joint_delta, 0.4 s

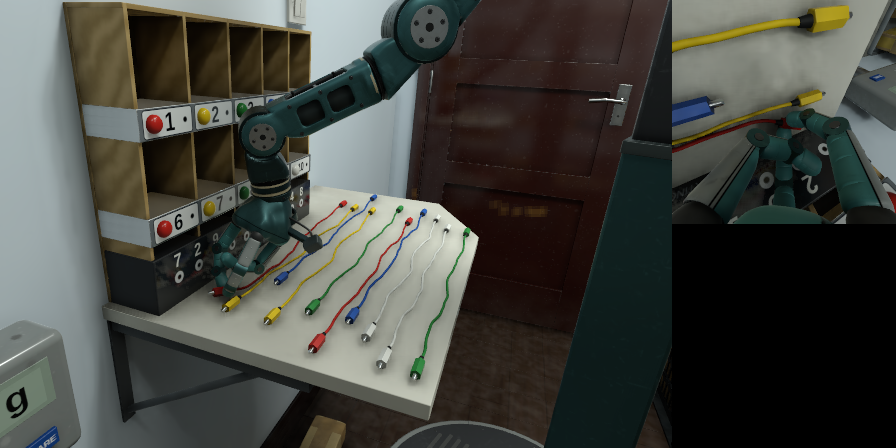R joints -50 30 34 -4 -73 -23, 364 376 13, 13 49 -86, 23 83 51, 19, tips 0 29 106, 11 6 150, -11 6 150. Torso joints 819. Base. Camera -150 751 353, 60 -72 -35, -76 -65 4

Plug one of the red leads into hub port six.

R501402727494377577499t500500500i479488485m520488485 B500500500
